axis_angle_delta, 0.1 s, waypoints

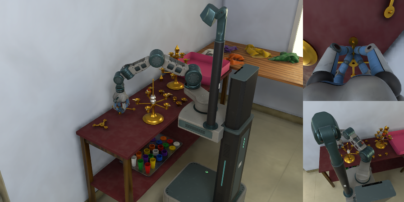R 615 195 53, 1 -3 -100, 91 -42 2, 9, tips 0 -14 156, 14 0 157, 0 14 156, -14 0 156. Base. Camera -709 1617 1273, 51 -69 -51, -80 -60 0

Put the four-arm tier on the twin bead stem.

position: -1.3 0.2 4.5; rotation: -0.08 -0.03 1.00 7.8; gripper: 0.0; thumb: 0.0 2.3 -1.5; index: -3.6 0.0 -2.7; middle: 0.0 -3.4 -2.5; ring: 3.4 0.0 -2.6
base: 0.0 0.0 0.0
